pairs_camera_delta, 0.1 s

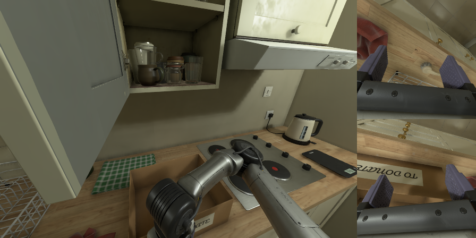R -15 327 299, 0 92 39, -75 26 -61, 94. L -428 387 157, 0 92 39, -75 26 -61, 94. Base. Head -41 23. Camera 1486, 0 -92 -39

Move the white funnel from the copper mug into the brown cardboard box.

R: position x=+1 y=-5 z=+1 rotation rx=+0.5 ry=+2.8 rz=+1.2 | L: position x=+0 y=+0 z=+0 | base forward=+0 left=+0 turn_left=+0.0
